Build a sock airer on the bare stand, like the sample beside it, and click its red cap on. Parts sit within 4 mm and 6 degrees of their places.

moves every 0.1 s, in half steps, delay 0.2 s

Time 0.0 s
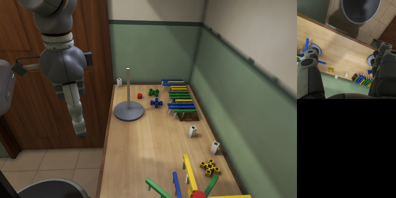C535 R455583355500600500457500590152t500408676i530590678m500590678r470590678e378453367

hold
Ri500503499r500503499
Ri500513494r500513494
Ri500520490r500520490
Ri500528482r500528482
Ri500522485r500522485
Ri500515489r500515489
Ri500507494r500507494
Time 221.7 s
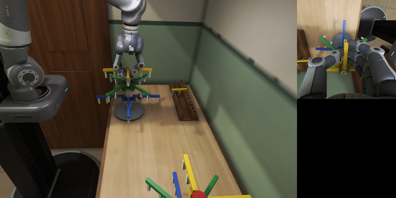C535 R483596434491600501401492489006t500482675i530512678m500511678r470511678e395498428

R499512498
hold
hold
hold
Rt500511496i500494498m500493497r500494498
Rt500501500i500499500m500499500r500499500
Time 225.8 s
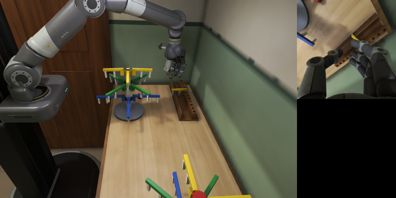C535 R543623487508600500561495579019t500478675i530520678m500520678r470520678e448530449

R533572531501412497500
R528572529499430498500
R520556517499458498500
R509534510501482497500
R503512503501494497500
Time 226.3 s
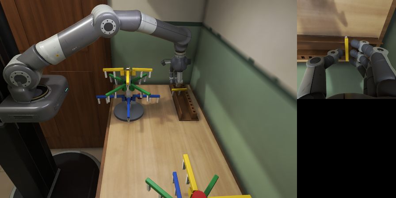C535 R552642495506600506490495599019t500478675i530520678m500520678r470520678e461547448

hold
hold
hold
R502508499499502504500t500501500i500499500m500498500r500499500
R502518499501502508500t500505499i500497499m500496499r500497499
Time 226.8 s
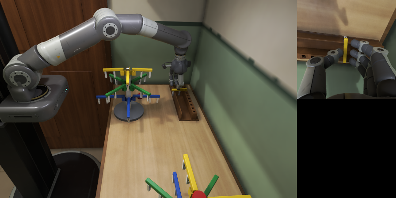C535 R553645496506600507485494599019t500478675i530520678m500520678r470520678e462550449

R500524500501502508500t500502499i500498499m500498499r500499499
R500520500t500500501i500499500r500499500
R500518500
R500516500i500501501
R500512500
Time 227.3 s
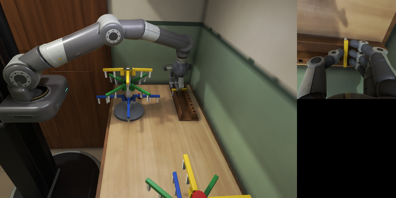C535 R553649496502600507486494599014t500480675i530518678m500518678r470519678e465556450

Rm500501501
hold
hold
Rt500506500i500494500m500495500r500495500
Rm500494500
Rt500506499i500494499r500495500
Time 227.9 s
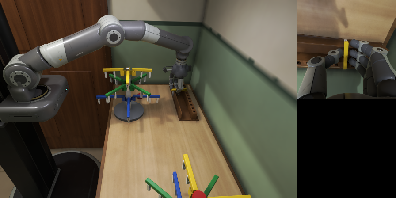C535 R553651496502600507486494599016t500479676i530519678m500519678r470518678e465557450

Rt500501499i500499499m500494499r500495500
Rt500504498i500497499m500498499r500499499
Rt500510496i500495498m500496498r500497498
Rt500515494i500493497m500494497r500495497
Rt500516494i500492497m500493497r500494498
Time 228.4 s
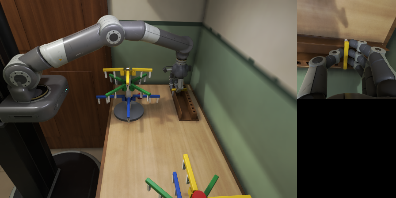C535 R553651496502600507486494599009t500482676i530515678m500514679r470514678e465557450

R498492501500502500500
R499480503500506500500t500514494
R499464504500506500500r500493497
R501450502
R500446500
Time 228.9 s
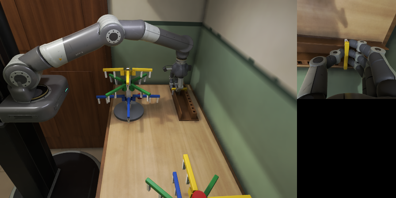C535 R553650496502600507489494599007t500484676i530514678m500514678r470514678e465556450

R499450498
R499466498
R500484500
hold
hold
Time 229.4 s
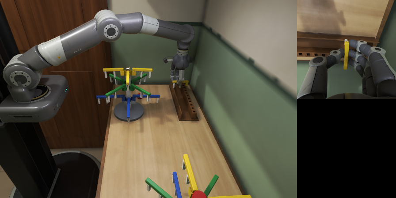C535 R553637496502600507490494599007t500484676i530514678m500514678r470514678e463552450

hold
R488480495500506500500t500520491i500489496m500489496r500490496
R473462494500516500500t500522489i500488495m500488495r500488495
R450444489500532500500
R431440487501548502500t500522489e440404475
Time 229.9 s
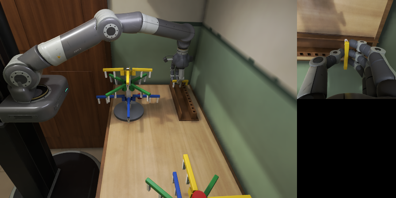C535 R552636496502600506491494599007t500484676i530514678m500514678r470514678e462550450

R413434484501556502500e424396474
R401432481500560500500
R396434479500562500500
R395436479501562502500
R396436477501562502500
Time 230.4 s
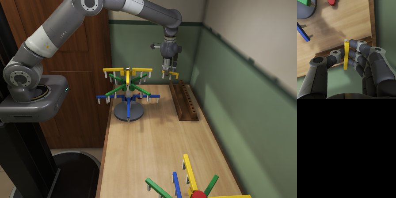C535 R532619492505600506535493593006t500485676i530514678m500514678r470514677e444524444

R394438478501562502500
R393440476499562503500
R393442476499564503500
R397448473501564502500
R398452470501564502500
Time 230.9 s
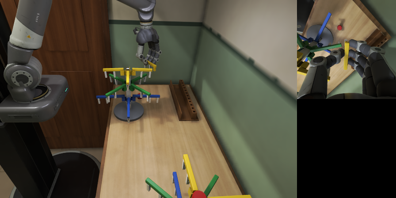C535 R503602485509600503582491557006t500485676i530514678m500514678r470514677e414504438

R421468469499550503500
R451488472499528503500
R478502484499512504500
R494502494
hold
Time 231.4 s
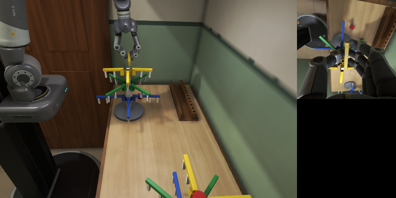C535 R480592477509600499599491512006t500485676i530514678m500514678r470514677e391497429

hold
R503504501498500501500
R504510501497500499500
R503512501
R500512500
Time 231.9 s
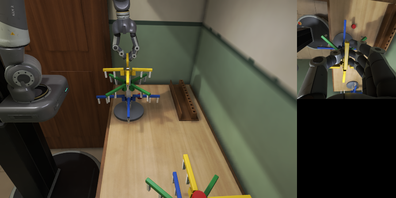C535 R479593476508600499599492510006t500485676i530514678m500514678r470514677e391497430

R500516500
R500520500
R500520500
R499518498
hold
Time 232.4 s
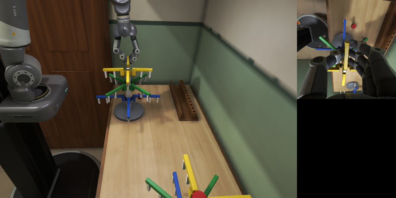C535 R479597477508600498599492511006t500485676i530514678m500514678r470514677e393498430

R500502500
hold
hold
Rt500511496i500494498m500493498r500494498
Rt500500499i500499500m500499500r500499500
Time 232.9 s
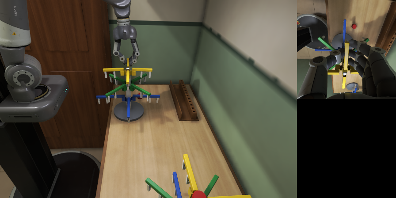C535 R479600477508600498599492511006t500484676i530514678m500514678r470514677e393498431

Rt500498500i500502500m500502500r500502500
Rt500498500i500503500m500503500r500503500
Rt500497500i500504500m500504500r500504500
Rt500496500i500505500m500505500r500505500
Rr500503500
Ri500502500r500502500
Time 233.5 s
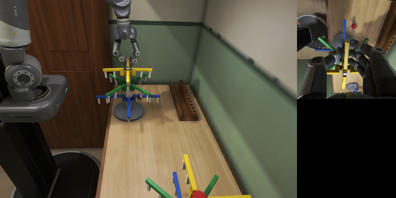C535 R479600477508600498599492511013t500481676i530518678m500517678r470517678e393498431

hold
Rt500499500
R500492500
R500474500
R500464500
R500462500
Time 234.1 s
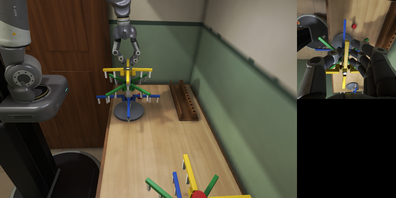C535 R479598477508600498599492511020t500478676i530520678m500521678r470520678e393498430

R500474500
R500488500
hold
hold
Rt500499500i500501500r500501501
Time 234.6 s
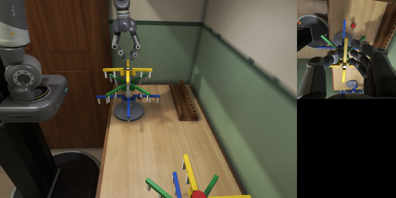C535 R479591477508600498599492511020t500477676i530520678m500521678r470520678e391497429

Rt500490504i500515504m500510503r500515504
Rt500467507i500548505m500532506r500548505
Rt500445504i500579494m500550504r500579494
Rt500444498i500584477m500558497r500585478
Rt500455493i500559474m500542494r500559474
Rt500475493r500529481
Rt500487496i500513490r500511491
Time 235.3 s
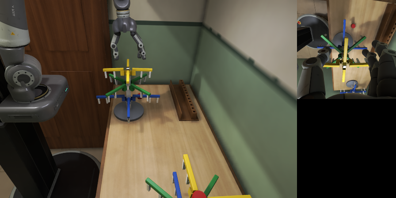C535 R479591477508600498599492511111t500433683i530593677m500567684r470594677e391497429

Rt500495498
Rt500502499m500497499
R502496506500502500500t500512499m500489499
R504494513498504501500
R512498524494510500500t500509499m500490499r500501499
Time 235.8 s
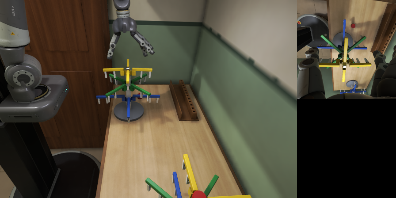C535 R479591477508600498599492511152t500409677i530624657m500589679r470623658e391497429

R520504529488518502500t500508499m500489500
R529516531485524505500t500507500m500488500
R535530531485528505500t500507500m500488500
R538540528485528505500t500507500m500488500
R538546526485526505500t500507500m500488500
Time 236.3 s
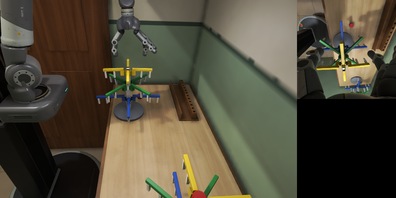C535 R483592483506599489600494498123t500424676i530624657m500570678r470624658e401500436

R535550522485524507500t500507499m500488500
R534554521487524506500t500508499m500488500
R533556517489524506500t500509500m500488500
R530556515489522506500t500509500m500488500
R528556514491518505500t500510500m500488500
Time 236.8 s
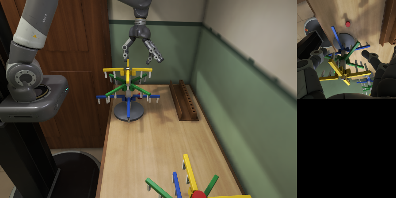C535 R493605489495597475596498473096t500434676i530624657m500553678r470623658e420510450

R526558515493514504500t500510500m500488500
R523558512t500510500m500490500
R522560510t500511500m500495500
R520560508t500512500m500497500
R520560508t500512500m500498500
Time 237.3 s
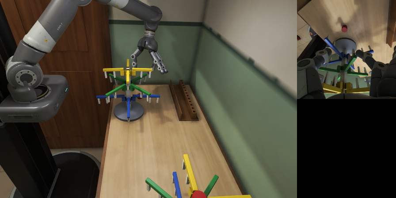C535 R501621493486594469591500459066t500447676i530624657m500536678r470623658e434523461

R517560507t500512500
R514560506t500502499m500495499r500501499
R509558503t500508498i500496504m500485496r500498501
R505554503t500501500i500501500m500499500r500501499
R500544500t500510499i500497503m500491498r500500499
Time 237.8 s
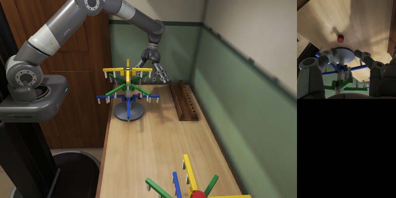C535 R506638495486594469591500459047t500461676i530624657m500532678r470623658e442532465

R495534497t500502501i500501499m500508502r500503497
R487522494r500505496
R480516490i500503497m500508502r500503497
R475514487
R470516486i500503497r500505496
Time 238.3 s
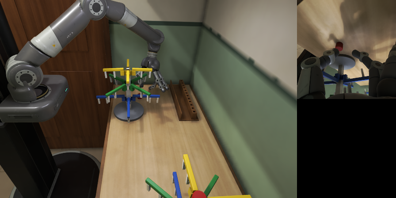C535 R505649495486594469591500459038t500466675i530622659m500528677r470619662e444536466

R470514486i500504496r500508493
R470514486
R477510488r500504496
R487506494
R495504497
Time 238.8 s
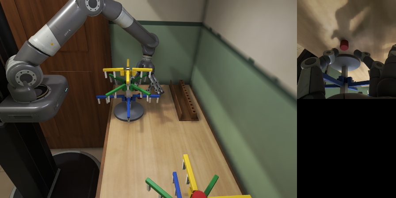C535 R497653491487594469591500459042t500466676i530622659m500531678r470624658e441532465

hold
hold
hold
R501514502
R503528503501502502500
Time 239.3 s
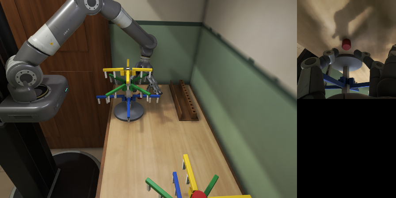C535 R496654490487594469591500459042t500466676i530622659m500531678r470625657e441531465

R503534501
R502530499
R497518499
hold
hold
